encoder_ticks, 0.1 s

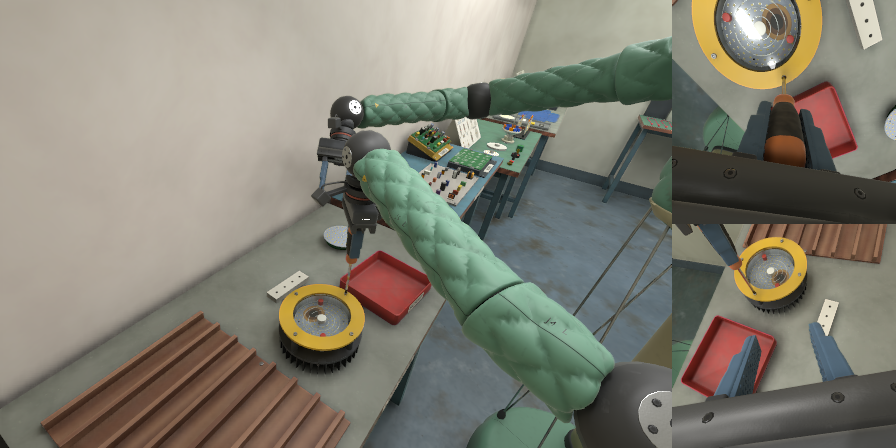R joints 54 51 -61 92 -75 62 121, 833 -241 266, 8 70 -71, 99 -10 0, 50. L joints 57 18 -67 91 59 -100 74, 782 -53 222, 0 -1 -100, 18 -98 1, 27. Torso joints 885. Base. Camera 841 551 658, -2 -85 -53, -100 -3 9
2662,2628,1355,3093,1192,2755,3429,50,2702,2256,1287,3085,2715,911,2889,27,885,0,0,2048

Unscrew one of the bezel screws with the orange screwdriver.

2662,2628,1355,3092,1192,2755,3429,50,2666,2238,1338,3082,2674,872,3189,0,885,0,0,2048
